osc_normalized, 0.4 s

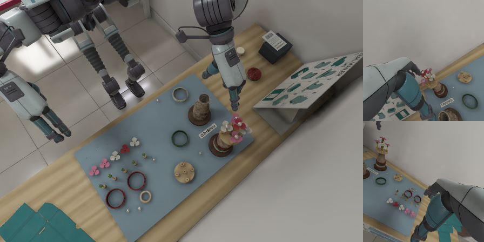R 600 -356 355, 0 -1 -100, 100 0 0, 119, tips 21 -14 152, 30 130 154, 6 130 155. L 845 101 368, 0 0 -100, -100 0 0, 86, tips 22 14 152, 22 -129 153, 9 -55 94. Base. Camera 1005 -210 949, -25 24 -94, 62 79 4

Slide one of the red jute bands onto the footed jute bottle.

[0.000, 0.000, 0.000, 0.000, 0.000, 0.000, -1.00, 0.000, 0.000, 0.000, 0.000, 0.000, 0.000, 0.000, 0.000, 0.000, 0.072, -0.129, 0.158, -0.060, 0.022, -0.062, -0.27, 0.000, -0.034, 0.006, -0.005, 0.077, 0.012, 0.000, 0.000, 0.000, 0.000, 0.000, 0.000]
